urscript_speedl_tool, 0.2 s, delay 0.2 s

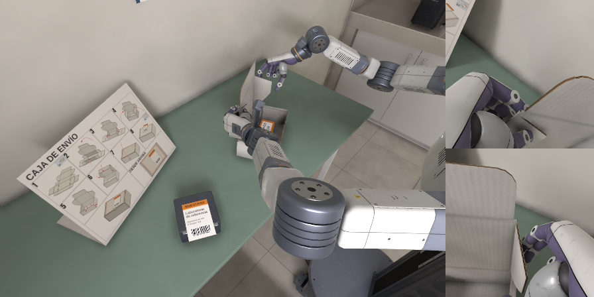R 175 580 841, -28 87 -41, -83 0 56, 55, tips 15 14 124, 20 88 124, 6 80 125, -9 40 65, -22 39 58. L 60 573 680, 28 31 91, 96 -13 -25, 2, tips 15 -36 123, 26 -51 124, 4 -54 124, -12 -56 120, -27 -62 109. Base. Camera 764, 0 75 66, 100 0 0

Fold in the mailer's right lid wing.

speedl(in_tool([0.000, -0.004, 0.000, 0.00, 0.00, 0.00]), a=5) # right
rq_move(127) # right
set_thumb([0.000, 0.000, 0.000]) # right
set_index([0.000, -0.013, -0.001]) # right
set_middle([0.000, 0.000, 0.000]) # right
set_ring([0.000, 0.000, 0.000]) # right
set_little([0.000, 0.000, 0.000]) # right
speedl(in_tool([0.000, 0.000, 0.000, 0.00, 0.00, 0.00]), a=5) # left
rq_move(255) # left
set_thumb([0.000, 0.000, 0.000]) # left
set_index([-0.001, -0.013, 0.010]) # left
set_middle([0.000, 0.000, 0.000]) # left
set_ring([0.000, 0.000, 0.000]) # left
set_little([0.000, 0.000, 0.000]) # left
set_base([0.000, 0.000, 0.00])
